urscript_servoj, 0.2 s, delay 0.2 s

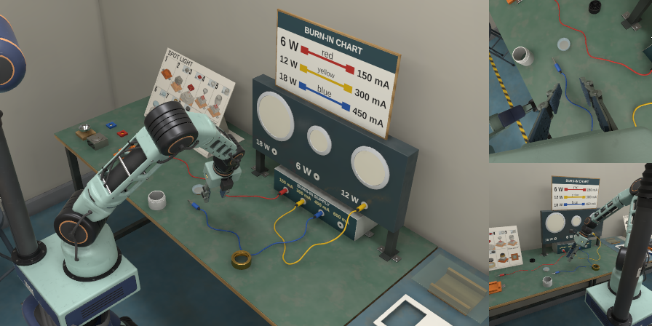R joints 54 39 55 119 -6 31 -74, 483 52 110, 14 44 -89, 95 -31 0, 46. Torso joints 339. Base. Camera -380 -1050 1229, 54 61 -58, 74 -67 -1
servoj([0.9398, 0.6740, 0.9517, 2.0685, -0.1133, 0.5475, -1.2996])
rq_move(170)
set_torso([0.339])
set_base([0.000, 0.000, 0.0000])

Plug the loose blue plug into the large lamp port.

servoj([0.7904, 0.7883, 0.9180, 2.0340, -0.2123, 0.5600, -1.3822])
rq_move(163)
